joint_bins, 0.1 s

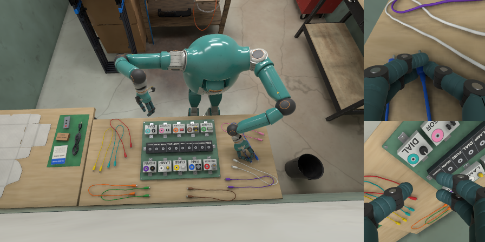R joints -10 86 63 130 99 -101 -14, 331 -421 1053, 33 0 -94, 61 77 22, 28, tips 0 -23 145, 12 22 146, -12 22 146. L joints 107 42 -109 102 -139 90 13, 592 195 836, 65 49 -58, 26 -86 -43, 0, tips 0 7 144, 12 -3 145, -12 -14 148. Torso joints 433. Base. Camera 766 -232 1951, -38 1 -93, 4 100 -1

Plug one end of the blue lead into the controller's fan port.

128 128 128 128 128 128 128 57 128 128 128 128 128 128 128 128 128 131 130 129 131 130 129 126 0 128 128 128 128 128 128 128 128 127 128 128 128 128
